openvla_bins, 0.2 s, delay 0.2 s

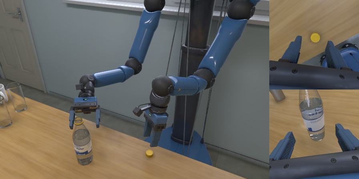R -204 143 886, 8 79 -61, -100 4 -7, 94. L 62 192 850, -17 92 36, -35 -40 85, 56. Camera 702, 0 -85 -53

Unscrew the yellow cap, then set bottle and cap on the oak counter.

127 126 128 129 127 127 255 128 126 127 128 128 128 153
